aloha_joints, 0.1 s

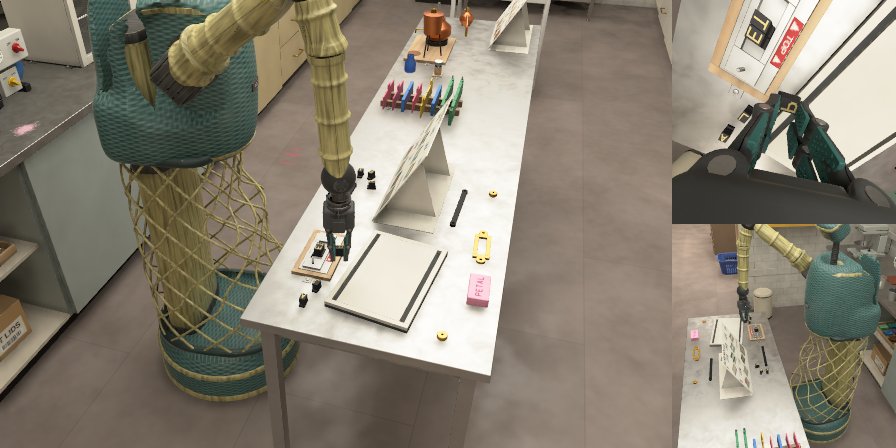R joints 134 18 -14 128 139 4 100, 520 -401 97, 1 -1 -100, 99 14 1, 21. Torso joints 763. Base. Camera 734 -1676 1149, -14 79 -60, 99 17 -1
[2.335, 0.319, -0.236, 2.226, 2.428, 0.069, 1.750, 0.19, 0.763, 0.000, 0.000, 0.000]

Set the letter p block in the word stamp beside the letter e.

[2.316, 0.247, -0.269, 2.335, 2.449, -0.056, 1.978, 0.11, 0.762, 0.000, 0.000, 0.001]
